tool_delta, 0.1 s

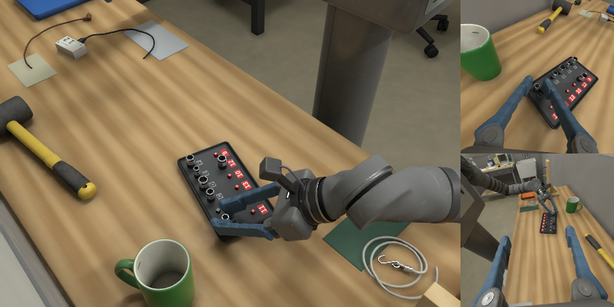R -174 363 764, 58 45 -68, -76 -1 -65, 124. L -27 597 405, -77 58 26, 32 0 95, 22. Camera 634, -2 74 67, 100 3 0

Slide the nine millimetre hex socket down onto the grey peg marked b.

R500500500 L500500500500500500478
